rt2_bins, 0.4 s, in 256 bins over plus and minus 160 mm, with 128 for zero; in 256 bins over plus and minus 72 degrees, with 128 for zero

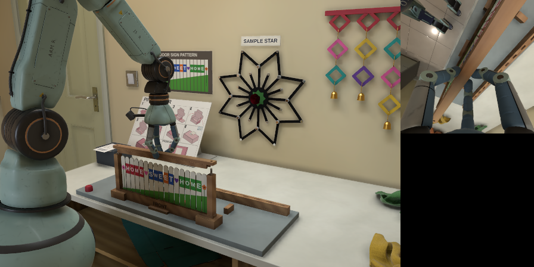R 332 -33 202, -2 -2 -100, 99 14 -2, 20, tips 0 -23 146, 12 9 144, -12 10 144. Base. Camera -364 -849 522, 71 66 -24, 68 -73 -2

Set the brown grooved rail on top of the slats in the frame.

0 128 128 124 128 128 128 246 128 128 128 128 128 128 128 128 128 128 128 128
